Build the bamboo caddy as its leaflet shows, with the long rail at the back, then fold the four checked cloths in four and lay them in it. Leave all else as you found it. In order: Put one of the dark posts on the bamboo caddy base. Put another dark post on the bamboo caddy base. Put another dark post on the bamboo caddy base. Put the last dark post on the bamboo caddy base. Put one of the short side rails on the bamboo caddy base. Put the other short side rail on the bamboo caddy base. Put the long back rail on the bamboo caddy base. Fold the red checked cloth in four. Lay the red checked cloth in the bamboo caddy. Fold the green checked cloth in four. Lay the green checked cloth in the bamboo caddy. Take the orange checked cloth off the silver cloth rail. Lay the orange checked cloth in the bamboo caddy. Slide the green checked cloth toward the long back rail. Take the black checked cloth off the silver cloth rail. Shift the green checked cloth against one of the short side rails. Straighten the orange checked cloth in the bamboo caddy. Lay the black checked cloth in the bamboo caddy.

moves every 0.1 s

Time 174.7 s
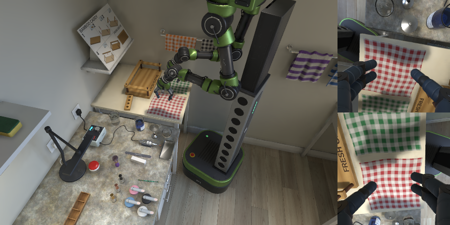C547 R512764580500600500596500472060t500461646i512538646m488538647e614710588 L496764530500600500402500518060t500539645i512462646m488462646e588705485

R501533500e500529500 L501533500e500529500
R501530500e500529500 L501529500e500529500
R501528500e500529500 L501527500e500529500
R501527500e500529500 L501527500e500529500
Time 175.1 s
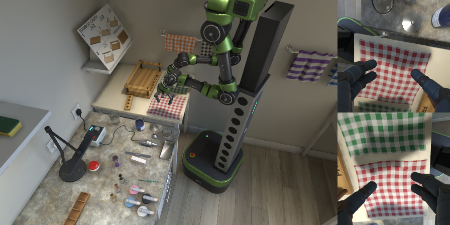C547 R512774580500600500596500472060t500461646i512538646m488538647e614719588 L496773530500600500402500518060t500539645i512462646m488462646e588714485

R501524500e500529500 L501524500e500529500
R501517500e500524500 L501517500e500524500
hold
hold
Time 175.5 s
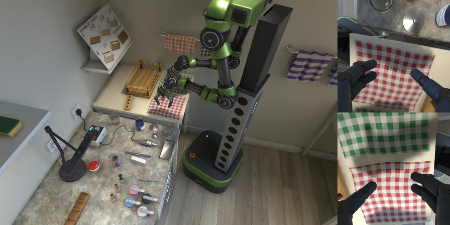C547 R512779580500600500596500472060t500461646i512538646m488538647e614727588 L495779530500600500402500518060t500539645i512462646m488462646e588722485

hold
hold
R501501499 L501502500
R499507498 L501508500500501500500
R497515496 L501516502500503500500
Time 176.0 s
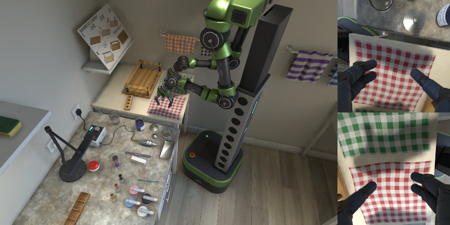C547 R511780580500600500596500472060t500461646i512538646m488538647e614727588 L496780530500600500402500518060t500539645i512462646m488462646e588722485

R494526493 L500527503500505500500
R492534491 L500535505500507500500
R491540491 L500541505500507500500
R492541492 L500543504500506500500
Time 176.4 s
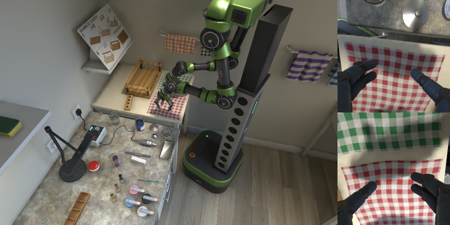C547 R509791578500600500596500472060t500461646i512538646m488538647e611727587 L495791532500600500403500525060t500539645i512462646m488462646e587723485

R495536494 L500537503
R499528497 L501528501501503500500
R500517499 L501517501
hold
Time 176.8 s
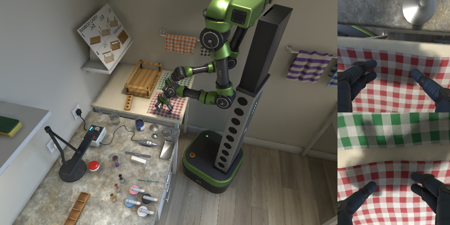C547 R508799577500600500596500472060t500461646i512538646m488538647e608726586 L495799532501600500404500528060t500539645i512462646m488462646e585723487

L501503500500500501500
hold
hold
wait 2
R501500500 L501500500
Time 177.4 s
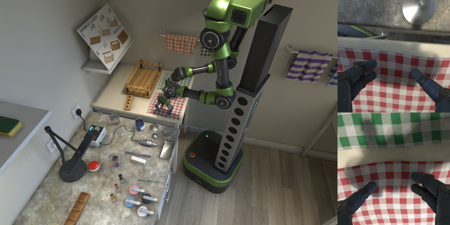C547 R508800577500600500596500472060t500461646i512538646m488538647e608726586 L495800532500600500404500528060t500539645i512462646m488462646e585723487

R501502500 L501501500
R501503500 L501502500
R501504500 L501502500
R501504500 L501503500
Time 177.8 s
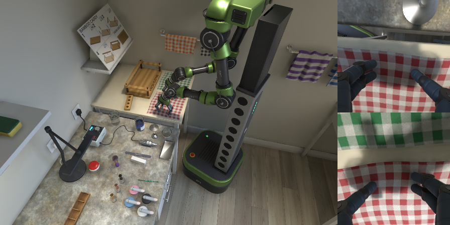C547 R508801577500600500596500472060t500461646i512538646m488538647e608726586 L495801532500600500404500527060t500539645i512462646m488462646e585723487

R501504500
R501503499 L501503500
R501503499
R502504500
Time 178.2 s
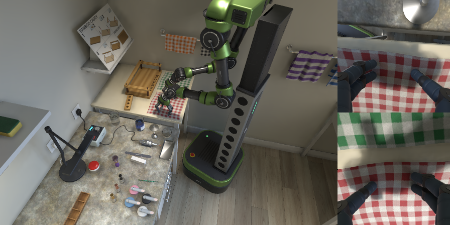C547 R508802577500600500596500473060t500461646i512538646m488538646e607726586 L495802532500600500404500527060t500539645i512462646m488462646e585723487

R502503500 L501501500
hold
R502502500500500500500 L501502500
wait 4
Rt500506499i500496500m500496500 Lt500495500i500503500m500504500
Rt500511498i500492499m500492499 Lt500490499i500507500m500507500
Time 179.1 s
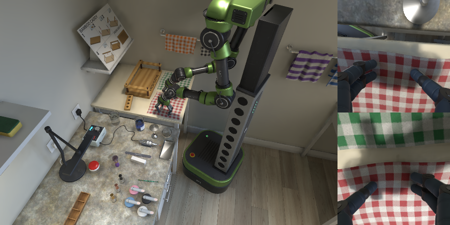C547 R508802577500600500596500473059t500462645i512537646m488537646e607726586 L495802532500600500404500528059t500538645i512463646m488463646e585724487

Rt500514498i500489499m500489499 Lt500487498i500510499m500510499
R501502500t500511498i500490499m500490499 Lt500489498i500510499m500510499
R500502500t500506500i500493500m500493500 Li500508499
Lt500498500i500505500
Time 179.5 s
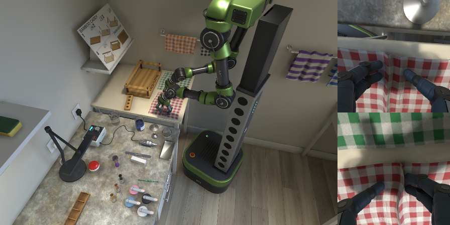C547 R508802577500600500596500473033t500476643i512526645m488526645e607726586 L495802532500600500404500527034t500525643i512473645m488473645e585724487

R501502500t500500501i500498501 Lt500500501i500502501
L501501499t500501501m500501501
Rt500499501m500499501 L501502499t500501501
R501503500t500498501m500500501
hold
R501503500i500500501 L500502500
Rt500497501i500502501m500502501 Lt500502501i500498501m500498501
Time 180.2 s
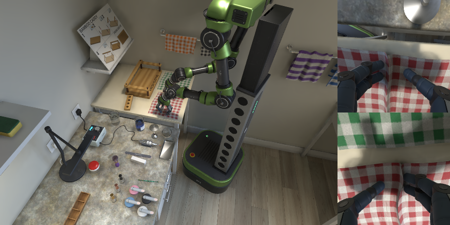C547 R508802577500600500596500473033t500475645i512525646m488525646e607726586 L495802532500600500404500527034t500526645i512475646m488475646e585724487

R501502500t500494501i500505501m500505501 Lt500505501i500495501m500495501
Rt500492501i500507501m500507501 Lt500507501i500493501m500494501
Rt500492501i500507501m500507501 Lt500506500m500494501
Rt500494501i500507501m500507501 L502502499t500505500i500493501m500494501
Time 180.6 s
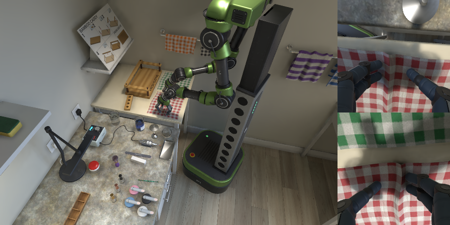C547 R507802577500600500596500473043t500469645i512529646m488529646e607726586 L495802533500600500404500527043t500531646i512472646m488472646e585724487

Rt500495501i500506501 Li500494501m500494501
Rt500496500m500505500 Lt500501500i500494501m500494501
Rt500500499i500501500m500501500 L502502499i500497501m500498501
Rt500506499i500497500m500496500 Lt500495499i500503500m500503500
Rt500512498i500493499m500491499 Lt500490498i500508499m500508499
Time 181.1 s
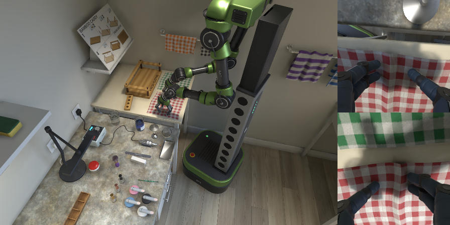C547 R508802576500600500596500473047t500467645i512531646m488532646e607726586 L495802532500600500404500527047t500533645i512469646m488469646e585724487

Rt500516496i500488498m500487498 Lt500485497i500511498m500512498
Rt500515496i500487498m500487498 Lt500487497i500511498m500512498
Rt500508498i500492499m500492499 Li500508499
Rt500489503i500508502m500508502 Lt500498500i500504500m500504500
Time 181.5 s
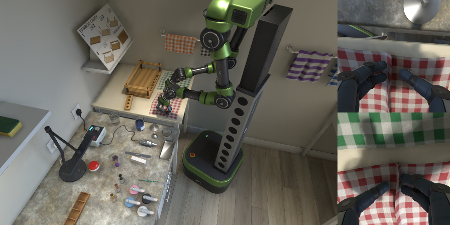C547 R508802577500600500596500473019t500483641i512520644m488519644e607726586 L495802532500600500404500527021t500519642i512480644m488481644e585724487

R501499500t500487504i500512503m500512503 Lt500501502i500501501m500501501
Ri500513503m500514503 L501499500
Rt500495501i500510502m500511502 Lt500500501i500501501m500501501
Lt500498500i500502501m500502501
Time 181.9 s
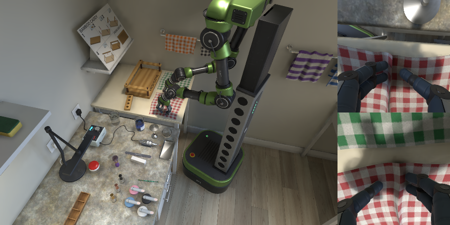C547 R508802577500600500596500473041t500472645i512529647m488530647e607726586 L495802532500600500404500527019t500519644i512482645m488483645e585723487

Rt500499500i500505501 Lm500502500
Ri500503501 Lt500498500i500502500m500502500
Ri500502501m500502501
Ri500501501m500500501 Lt500500501i500501500m500501500
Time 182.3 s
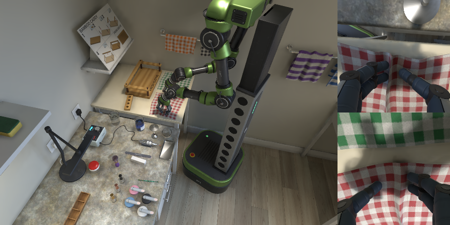C547 R507801577500600500596500473044t500471645i512532647m488532647e607726586 L495802532500600500404500527016t500517644i512483645m488484645e585723487

Ri500500501 Lt500501501i500500501m500500501
Rm500499500
Ri500499500m500498499 L500501500i500499501m500499501
Rt500503500i500496499m500495499 Lm500498501
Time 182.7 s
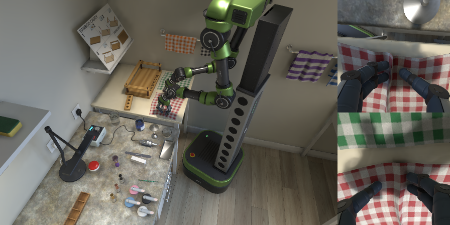C547 R508801576500600500596500473043t500471645i512530647m488530647e607726586 L495802532500600500404500527017t500518645i512484646m488484646e585723487

Rt500505499i500495499m500495499 Lt500501501i500498501
Rt500502500m500497500 Lm500497501
Rt500505499i500495499m500496499
R500502500t500511497i500491498m500491498 Lt500501500i500498501
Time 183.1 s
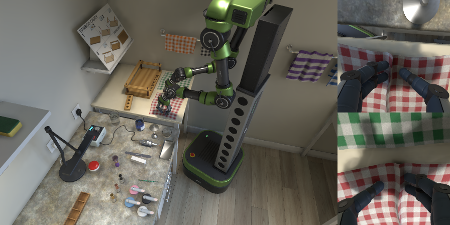C547 R508802577500600500596500473033t500476644i512525646m488526646e607726586 L495802532500600500404500527018t500518645i512483646m488484646e585724487

Rt500514496i500489498m500489498 Lm500497501
Rt500509498i500493499m500492499 Li500498501
R501501500t500490503i500506502m500506502 L501501500t500501500m500497501
R501501500i500510503m500510503 Li500498501m500496501
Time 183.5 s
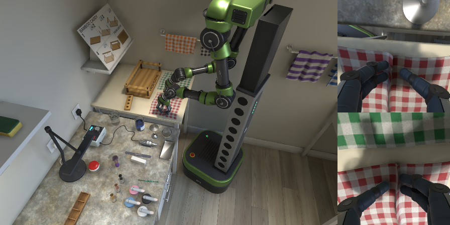C547 R507802577500600500596500473022t500480644i512520645m488520645e607726586 L495802532500600500404500527019t500519645i512483646m488483646e585724487

R501500500i500511503m500511503 L501500500
Rt500494501i500509502m500509502
Li500497501
Rt500499500i500506501m500506501 L501500500
Lt500499500
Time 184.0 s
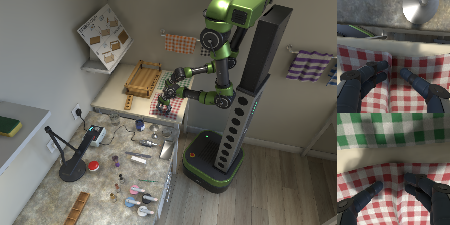C547 R507802577500600500596500473037t500473645i512527647m488527647e607726586 L495802533500600500404500527021t500520645i512482647m488481647e585724487

Rt500501500
R502502500500500501500t500498500i500506501m500506501 L501500500500500502500t500502500i500495501m500496500
R501501500501500504500 L500499500501500505500
R501500500502500506500t500495500i500508500m500508500 L499499500502500507500t500504500i500493500m500494500
R500500500502500506500 L499499500502500507500m500497500
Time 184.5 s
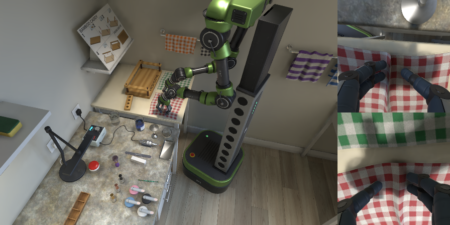C547 R507801577499600500596501473043t500471645i512530647m488531647e608726586 L495801533497600500404498528025t500521645i512479647m488478647e586723486

R500501500501500505500t500495500i500509500m500509500 L499499500502500505500t500504500i500493500m500498500
R498501501t500496500 L499500501501500502500i500494500m500498500
R498502501500500499500 L498501501500500498500
R498503501499500495500 L497502501498500494500m500499500
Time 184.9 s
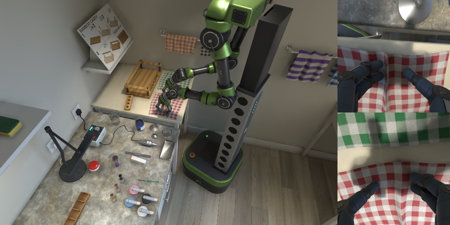C547 R506801577494600501596506473055t500465645i512538646m488538647e609727586 L494801533493600502404493527034t500525646i512473646m488475647e586723485

R498504501498500493500i500502501m500502500 L497502501498500491500i500498501
R499504501498500492500i500501501m500501500 L498502500497500490500i500500501
R500504500498500493500i500500501m500499500 L499502500498500491500m500501500
R501503500i500498500m500498500 Lt500499500i500499500
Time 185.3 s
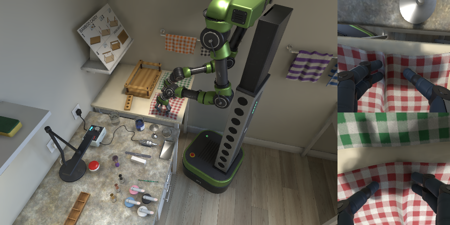C547 R505802577502600499596498473057t500465645i512539647m488539647e604726586 L493801533502600499404503527035t500525645i512472647m488474647e582724489

Rt500504500 Lt500496499i500503499m500503499
Rt500510498i500492498m500493499 Lt500493498i500506498m500505498
Rt500515497i500488498m500489498 Lt500502501i500503500m500500501
Rt500496501i500498500m500498500 Lm500499501
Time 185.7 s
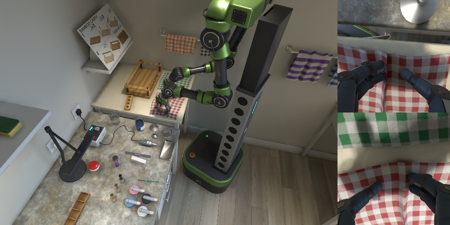C547 R505802577503600499596497473046t500471644i512534646m488534646e604725586 L493802533505600499404505527027t500521644i512475646m488478645e582725489

Rt500489503 Lt500507502i500500501m500498501
Rt500485503 Lt500507502
Rt500488502
Rt500490501 Lt500506502
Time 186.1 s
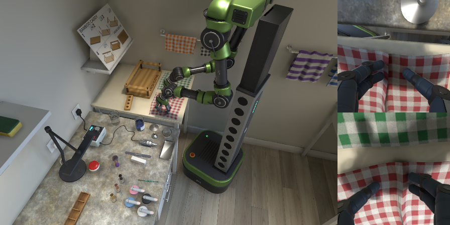C547 R506801577503600499596497473051t500466645i512533646m488534646e604725586 L494801533505600499404505527032t500524645i512475647m488476647e582725489

hold
Rt500494501
Rt500496501 Lt500505501
Rt500497501
Rt500498501 Lt500505501
R501503500t500499501
L500502500
Rt500500501
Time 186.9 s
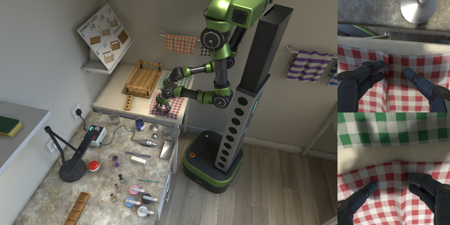C547 R506801577503600499596497473055t500462646i512533646m488534646e604726586 L493801533505600499404505527034t500526646i512476647m488476647e582725489

hold
Rt500501500
Rt500501500
Lt500503501
Rt500502500
Lt500503500
Rt500502500
R502504500500500499500t500503500 L501503500500500501500
R503504500500500500500 L502503500500500503500t500502501
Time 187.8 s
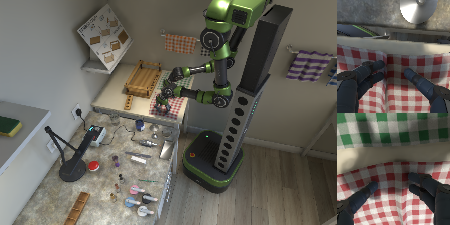C547 R505801577502600499596497473053t500464646i512533646m488534646e604726586 L493801533504600499404504527034t500527645i512476647m488476647e582725489

L502503500500500504500
R503504500t500503500
hold
R502504500 Lt500501501
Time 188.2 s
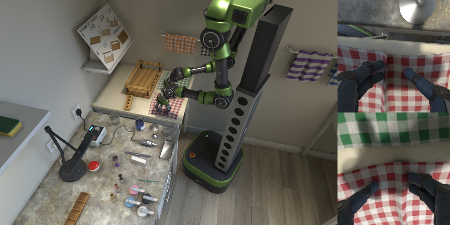C547 R505802577501600499596498473052t500465645i512533646m488534646e604726586 L493802533501600499404501527034t500527645i512476647m488476647e583724488

hold
L501503500
R503505500
hold
Lt500501501
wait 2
R503504500t500505500i500495500m500495500 Lt500494500i500505500m500505500
hold
Lt500494500i500505500m500505500
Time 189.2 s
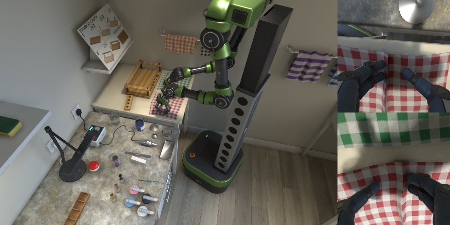C547 R505802577501600499596499472048t500467645i512531646m488532646e604726586 L493801533500600499404500527029t500524646i512478647m488478647e583724488

Rt500504500i500495500m500495500 Lt500494500i500505500m500505500
Rt500504500m500495500 L502503499t500495500i500505500m500505500
Rt500504500i500495500 Lt500495500i500505500m500505500
Rt500504500i500496500m500496500 Lt500495500i500505500m500505500
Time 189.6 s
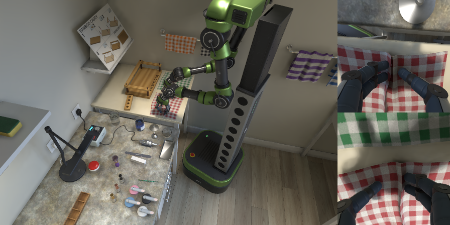C547 R505802577501600499596499473038t500471645i512526646m488526646e604726586 L493802533500600499404501527015t500516645i512484647m488484647e583724488

Rt500504500i500496500m500496500 Lt500495500i500505500m500505500
Ri500496500m500496500 Lt500496500i500505500m500505500
Rt500503500i500496500m500496500 Lt500496500i500505500m500505500
Rt500503500i500496500m500496500 Lt500496500i500505500m500505500
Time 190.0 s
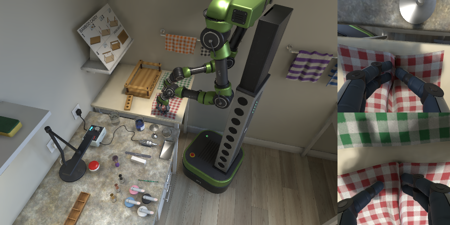C547 R505802577502600499596498473030t500474645i512521646m488521646e604726586 L493802533501600499404501527003t500510645i512490646m488490647e583724488

Rt500503501i500496500m500496500 Lt500496500i500505500m500505500
Rt500503501i500496500m500496500 Lt500496500i500505500m500505500
Rt500503501i500496500m500496500 Lt500501500i500501500m500506500
Rt500504500i500496500m500496500 Lm500506500
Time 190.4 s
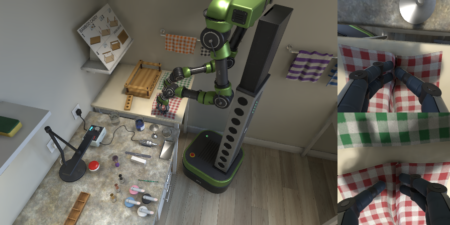C547 R505802577502600499596498473024t500477645i512517646m488517646e604726586 L493801533501600499404501527000t500509646i512491647m488493647e583724488

Rt500504500i500496500m500496500 Lt500496498i500504498m500504498
Rt500504500i500496500m500496500 Lt500484493i500512495m500510494
Ri500496500m500496500 Lt500474486i500520490m500518489
Rt500503501i500496500m500496500 Lt500471482i500522488m500522487
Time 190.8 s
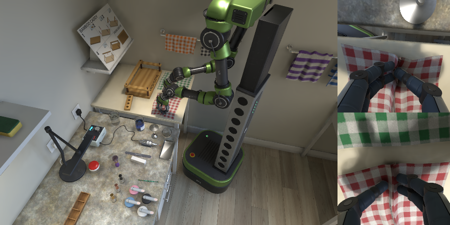C547 R505802577502600499596498473013t500482645i512512646m488512646e604726586 L493802533501600499404501527000t500508645i512494646m488495646e583724488

Rt500503501i500496500m500496500 Lt500473483m500522488
Rt500503501i500496500m500496500
Rt500504500i500496500m500495500
Rt500504500i500496500m500495500
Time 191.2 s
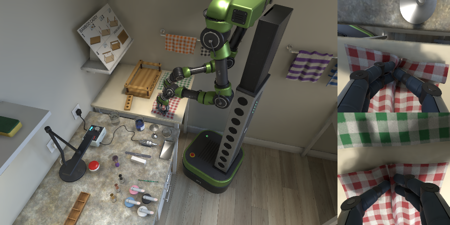C547 R505802577502600499596498473004t500486645i512508646m488507646e604726586 L493802533501600499404501527000t500507644i512494646m488496646e583724488

Ri500496500m500495500
Rt500503501i500496500m500495500
Rt500501501i500495500m500495500
Rt500499500i500495500m500498500
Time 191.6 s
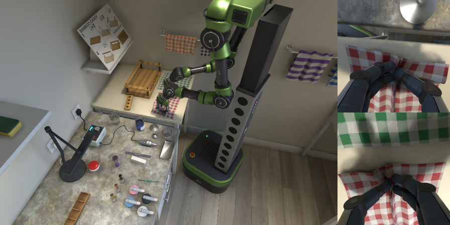C547 R505801577502600499596498473000t500488646i512505647m488504647e604726586 L493802533501600499404501527000t500507644i512494646m488496646e583724488

Rt500509496i500492496m500492496
Rt500520490i500485492m500484491
Rt500529483i500478487m500477486
Rt500529483
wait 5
R502498500 L500496500
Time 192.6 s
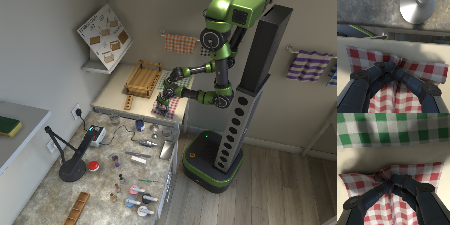C547 R506802577502600499596498473000t500488645i512503646m488503646e604726586 L493802533501600499404501527000t500507644i512494646m488496646e583724488

R501491501 L500489500
R499480501501500500500t500528484 L498479501
R495470502501500501500 L495470501
R493466502501500502500 L492465502500500501500
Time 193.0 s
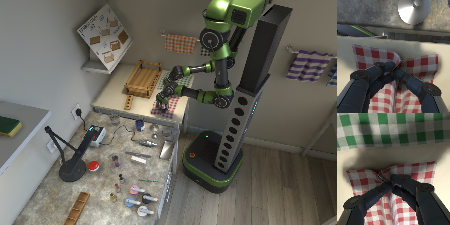C547 R505797577502600500596498473000t500490644i512503646m488502646e605726586 L493797533501600499404501527000t500507644i512494646m488496646e583724488

R491465503501500502500 L490464502501500502500
R489465503501500503500 L488464503501500503500
R487465504501500503500 L487465504
R487464504501500503500 L486464504501500503500
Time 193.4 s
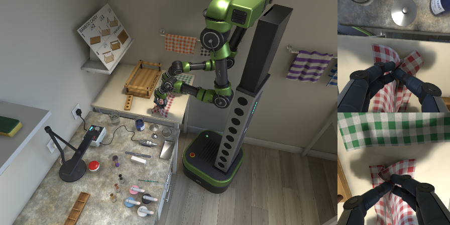C547 R502787578500600501596500473000t500490644i512503646m488502646e604726586 L489786534499600500404499527000t500507644i512494646m488496646e583724489

R487465503501500503500 L486465504
R488467503501500503500 L488467503501500502500
R489470503 L490471503500500502500
R491475503500500502500 L492475502
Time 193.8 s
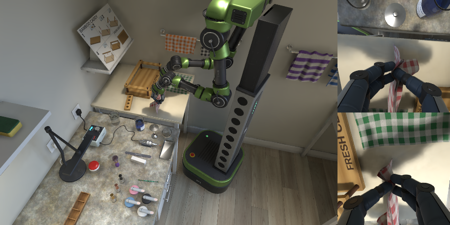C547 R497776579497600501596504473000t500490644i512503646m488502646e602725586 L485776535497600501404497527000t500507644i512494646m488496646e580725490

R494481502 L493480502500500502500
R496488501500500501500
R499493500
L500497500
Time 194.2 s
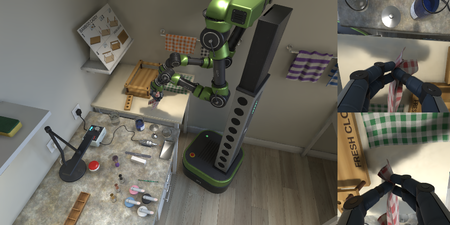C547 R495772579496600501596505473000t500490644i512503646m488502646e600725586 L483771536495600501404495527000t500507644i512494646m488496646e579726491

hold
hold
hold
hold
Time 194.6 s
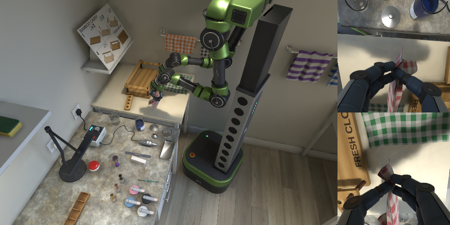C547 R495771579496600501596505473000t500490644i512503646m488502646e600725586 L482771536495600501404495527000t500507644i512494646m488496646e579726491

hold
L502499500
hold
hold
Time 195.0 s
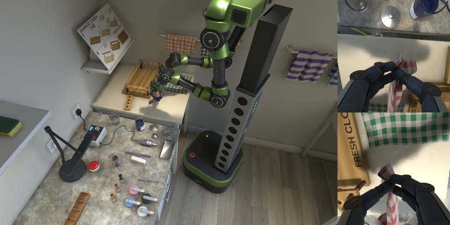C547 R495772579496600501596505473000t500490644i512503646m488502646e600725586 L483771536495600501404495527000t500507644i512494646m488496646e579726491

hold
hold
hold
hold
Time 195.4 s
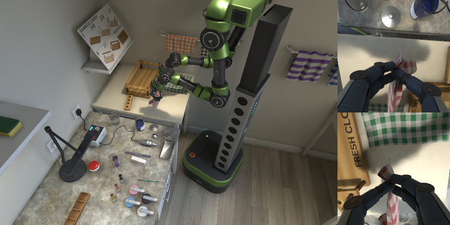C547 R495772579496600501596505473000t500490644i512503646m488502646e600725586 L483771536495600501404495527000t500507644i512494646m488496646e579726491

hold
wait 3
R501504500500500501500 L502504500
R502509500501500502500 L503509500501500501500
R504516500501500503500 L504516499501500502500
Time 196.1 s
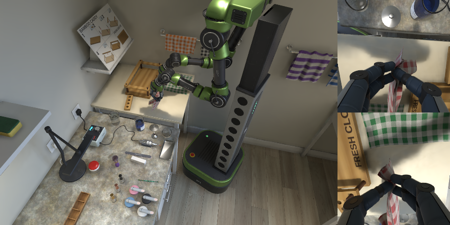C547 R495773579495600502596505473000t500490644i512503646m488502646e600725586 L483772536495600501404495527000t500507644i512494646m488496646e579726491

R506520499501500505500 L506520499502500504500
R511521498501500506500 L510521497502500505500
R515520497502500507500 L515521496502500507500
R519518496502500508500 L519519495502500508500
